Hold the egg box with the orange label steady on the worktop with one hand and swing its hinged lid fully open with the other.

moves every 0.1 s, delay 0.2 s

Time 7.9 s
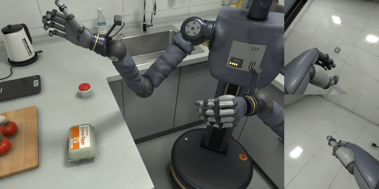C539 R427564409432465435442471576000t565596579i523580605m505584611r487579606l469569591e498656455 L536601363400505508509549586021t515472625i521437626m504435625r488435622l472434609e648663381

R476501481511486511500 L480506502495504496500t501489497i500506498m500503499
R478503483513486510500 L480506502495503496500t500499500i500499500m500501500
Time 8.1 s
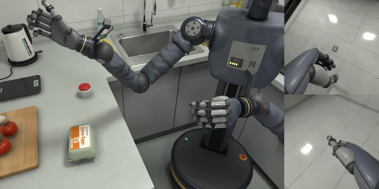C539 R419562402446463424437459565000t565596579i523580605m505584611r487579606l469569591e491651463 L531603363401509511514553584016t515469625i521438626m504438626r487437622l472436609e646660378

R481505484514487509500 L480505502495503496500m500500501
R484508487515488509500 L480505503495504495500
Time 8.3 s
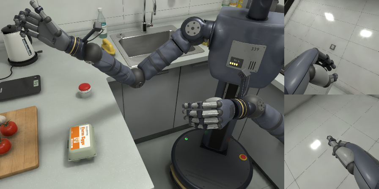C539 R415563398454465418435451557000t565596579i523580605m505584611r487579606l469569591e489649465 L528604364402512513517555582010t515465624i521442625m504439625r488438622l472436609e645658377

R487510488516488508500 L480505503495504495500i500499500m500499500
R490512490517489506500 L480505502496503495500t500501500
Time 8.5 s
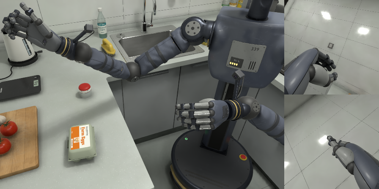C539 R410565394468473409433439542000t565596579i523580605m505584611r487579606l469569591e483642474 L522606365403516515522558578012t515466624i521439625m504439626r488438622l472436609e642654374

R493515492518490505500 L480505503496503495500
R496517494519491504500e489469526 L480505503495504495500e490481489
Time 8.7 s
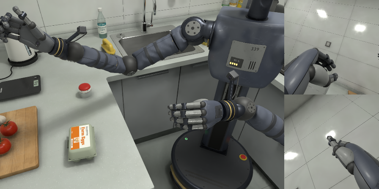C539 R408567392475480405433432531000t565596579i523580605m505584611r487579606l469569591e481639477 L519607365403520517526560576013t515467624i521438626m504439626r488438622l472436609e641653373

R499518496520493503500e491468526 L480504503495504495500e490479489
R502519497521495502500e492465528 L481504503496503495500e488481491
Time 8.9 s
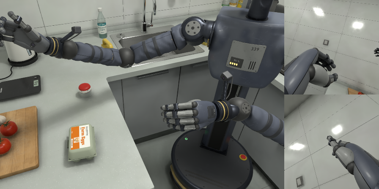C539 R407571390483493402434427517000t565596579i523580605m505584611r487578606l469569591e477632483 L514608366405524519530561573014t515467624i521439625m504438625r488438622l472436609e638650371

R504519500520496501500e494463528 L481504503496502495500e487482493
R505518501519497499500e497462525 L480504503495503495500
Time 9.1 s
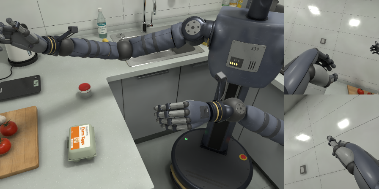C539 R407577388490511401436423498000t565596579i523580605m505584611r487579606l469569591e475621491 L508610367407529521535563569014t515468624i521438625m504438625r488438622l472436609e634643368

R506515502516499499500 L480503504495503495500
R505514503514500499500 L480504504495502494500
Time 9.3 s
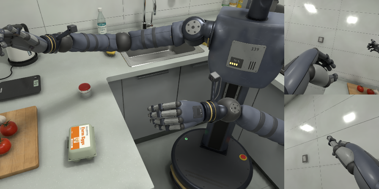C539 R407580388492522403436424488000t565596579i523580605m505584611r487579606l469569591e474617494 L505611367408532522538563568014t515468624i521438625m504438625r488438622l472436609e633641367

R507515502514500498500 L480504504495502494500
R508515503515501497500 L480503504496502494500
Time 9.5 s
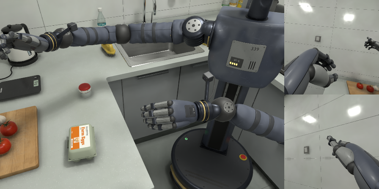C539 R408584389493534406436427478000t565596579i523580605m505584611r487579606l469569591e474610499 L501612368410537522542564564014t515468624i521438625m504438625r488438622l472436609e630637366

R510518504517502496500 L481503505496502494500
R511520505519503495500 L481502505495501494500
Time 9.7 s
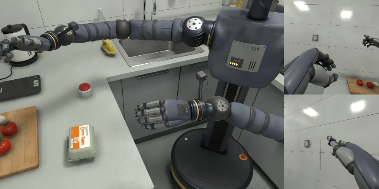C539 R410588390493544410435430471000t565596579i523580605m505584611r487579606l469569591e474606501 L496613369412542522546565561014t515468624i521438625m504438625r488438622l472436609e626632365

R512520506519504494500 L481502505496501494500
R512519506519505494500 L480503505496501494500e482472502
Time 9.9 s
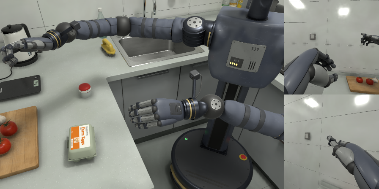C539 R412592391494555417432436463000t565596579i523580605m505584611r487579606l469569591e475603503 L492614370414546523550564558014t515468624i521438625m504438625r488438622l472436609e623627365

R513518507519506493500 L480503506496501494500e481468503
R514518507518507493500 L481501506496500493500e482466505
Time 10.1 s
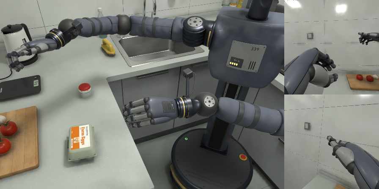C539 R415598393494569428427447456000t565596579i523580605m505584611r487579606l469569591e475602504 L486615372417552522554564555014t515468624i521438625m504438625r488438622l472436609e617619365

R513517507517507493500 L483501505496500494500e483471507
R512515506516506493500 L485500504496500495500e483479509
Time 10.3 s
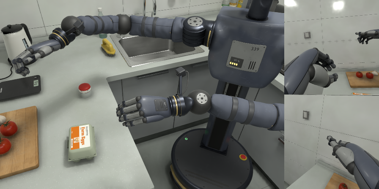C539 R418603395494579439422458453000t565596579i523580605m505584611r487579606l469569591e475602504 L482616373420556520558563553014t515468624i521438625m504438625r488438622l472436609e612611367

R509511505512505494500 L488500503497499495500e488483508
R506507503508504496500e498501493 L492500503498499497500e490488506
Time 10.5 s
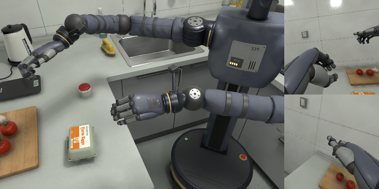C539 R421607397496586449418468453000t565596579i523580605m505584611r487579606l469569591e474602502 L478616374423561519560562550014t515468624i521438625m504438625r488438622l472436609e609607369

R504503502505502498500 L496500502499500498500e495493503
Re500498500 L499499501e498497502
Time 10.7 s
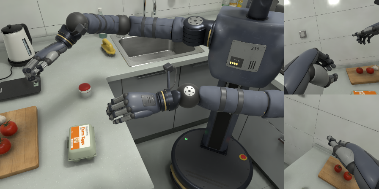C539 R422609398497589455415474453000t565596579i523580605m505584611r487579606l469569591e474602501 L476616374424563517562561550014t515468624i521438625m504438625r488438622l472436609e607605369

R501501500 Le499499500
Re500497502 L500499500
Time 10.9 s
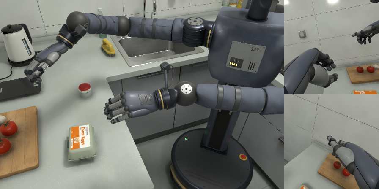C539 R423609399498591459414477454000t565596579i523580605m505584611r487579606l469569591e474603499 L475616375425564517563560549014t515468624i521438625m504438625r488438622l472436609e606603370

hold
hold
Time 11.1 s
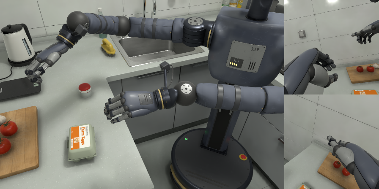C539 R423610399498591459414477454000t565596579i523580605m505584611r487579606l469569591e474602499 L475616375425564517563560549014t515468624i521438625m504438625r488438622l472436609e606603370

hold
hold
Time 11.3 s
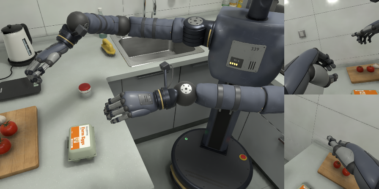C539 R423609399498591459414477454000t565596579i523580605m505584611r487579606l469569591e474602500 L475616375425564517563560549014t515468624i521438625m504438625r488438622l472436609e606602370

hold
R500503500e500504500 L501503500e500505500
R500508500e500509500 L501508500e500510500
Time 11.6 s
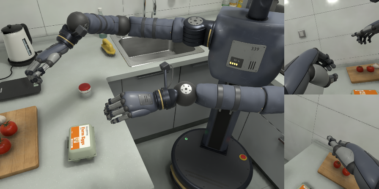C539 R423610399498591459414477454000t565596579i523580605m505584611r487579606l469569591e474602500 L475616375425564517563560549014t515468624i521438625m504438625r488438622l472436609e606603370

R501513500e500514500 L500513500e500514500
R501517500e500518500 L500517500e500517500
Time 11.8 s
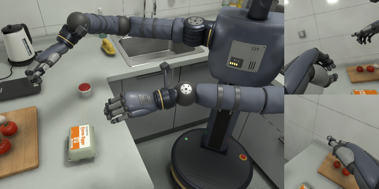C539 R423611399498591459414477454000t565596579i523580605m505584611r487579606l469569591e474604500 L475617375425565517563560549014t515468624i521438625m504438625r488438622l472436609e606605370

R500521500e500520501 L500521500e500522500
R500525500e500520502 L500525500e500525500
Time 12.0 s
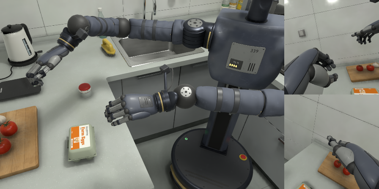C539 R423613399498591459414477454000t565596579i523580605m505584611r487579606l469569591e474605500 L475620375425564517563560549014t515468624i521438625m504438625r488438622l472436609e606606370

R500524500e500521502 L500525500e500525500
R500522500e500523501 L500523500e500523500
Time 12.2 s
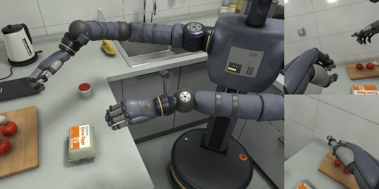C539 R423618399498591459414478454000t565596579i523580605m505584611r487579606l469569591e474610500 L475625375425564517563560549014t515468624i521438625m504438625r488438622l472436609e606611370

R500523500e500523500 L501522500e500522500
R500521500e500521500 L501520500e500520500
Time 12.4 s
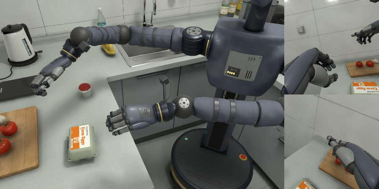C539 R423625399498591459414477454000t565596579i523580605m505584611r487579606l469569591e474617500 L475632375425564517563560549014t515468624i521438625m504438625r488438622l472436609e606620370

R501517500e500518500 L500518500e500519500
R501517500e500518500 L500517500e500518500
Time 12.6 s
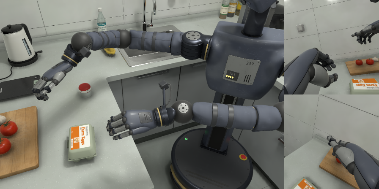C539 R423629399498591459414478454000t565596579i523580605m505584611r487579606l469569591e474619500 L475635375425564517563560549014t515468624i521438625m504438625r488438622l472436609e606622370

R500519500e500520500 L500519500e500520500
R500521500e500522500 L500521500e500521500
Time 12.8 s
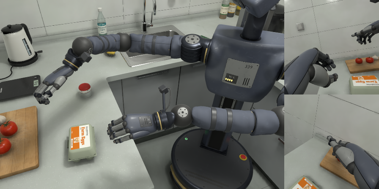C539 R423633399498591459414478454000t565596579i523580605m505584611r487579606l469569591e474623500 L475640375425564517563560549014t515468624i521438625m504438625r488438622l472436609e606626370

R500521500e500523500 L500522500e500521500
R500523500e500523501 L501522500e500522500
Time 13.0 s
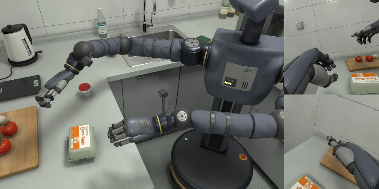C539 R423637399498591459414477454000t565596579i523580605m505584611r487579606l469569591e474628500 L475644375425564517563560549014t515468624i521438625m504438625r488438622l472436609e606631370

R500520500e500521500 L501520500e500521500
R501518500e500519501 L500519500e500520500
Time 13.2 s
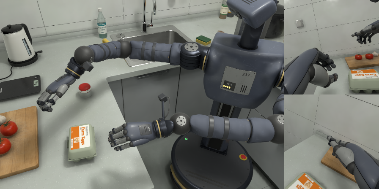C539 R423642399498591459414478454000t565596579i523580605m505584611r487579606l469569591e474633500 L475649375425564517563560549014t515468624i521438625m504438625r488438622l472436609e606635370

R501518500e500519501 L500519500e500519500
R500520500e500521500 L501520500e500520500
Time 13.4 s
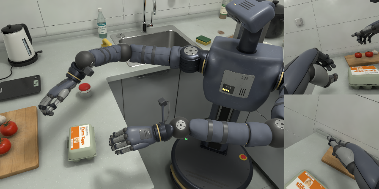C539 R423647399498591459414477454000t565596579i523580605m505584611r487579606l469569591e474638500 L475653375425564517563560549014t515468624i521438625m504438625r488438622l472436609e606640370

R500520500e500521500 L501519500e500520500
R500517500e500518500 L500517500e500518500
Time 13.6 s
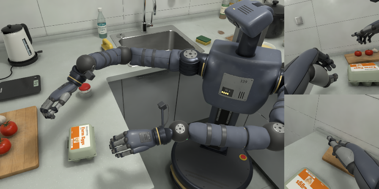C539 R423651399498591459414477454000t565596579i523580605m505584611r487579606l469569591e474642500 L475658375425564517563560549014t515468624i521438625m504438625r488438622l472436609e606644370

R501516500e500517500 L500517500e500517500
R501518500e500519500 L500518501e500517500
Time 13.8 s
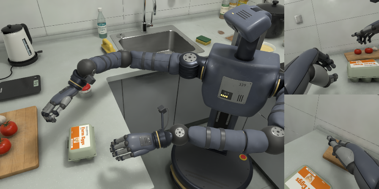C539 R423657399498591459414477454000t565596579i523580605m505584611r487579606l469569591e474648500 L475663375425564517563560549014t515468624i521438625m504438625r488438622l472436609e606651370

R500516500e500520499 L500516500e500516500
R500512500e500517498 L500511500e500512500
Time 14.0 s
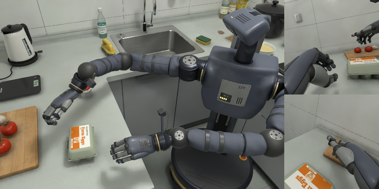C539 R423659399498591459414478454000t565596579i523580605m505584611r487579606l469569591e474650500 L475666375425564517563560549014t515468624i521438625m504438625r488438622l472436609e606653370

R500506500e500509499 L501506500e500507499
Le500501499
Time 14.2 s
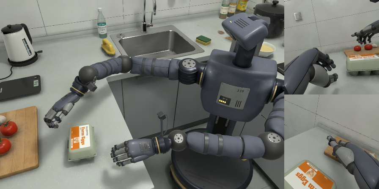C539 R423663399498591459414478454000t565596579i523580605m505584611r487579606l469569591e474655500 L475670375425564517563560549014t515468624i521438625m504438625r488438622l472436609e606656370

Re500500501 Le500500500
hold
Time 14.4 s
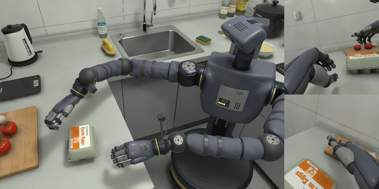C539 R423665399498591459414478454000t565596579i523580605m505584611r487579606l469569591e474657500 L475671375425564517563560549014t515468624i521438625m504438625r488438622l472436609e606658370

hold
hold
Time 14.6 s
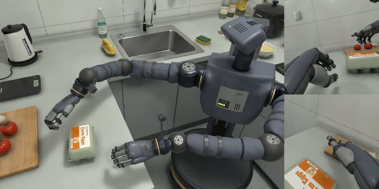C539 R423665399498591459414477454000t565596579i523580605m505584611r487579606l469569591e474658499 L475671375425564517563560549014t515468624i521438625m504438625r488438622l472436609e606658370

R502504497502501500500
R504509493504503501500 L500500500
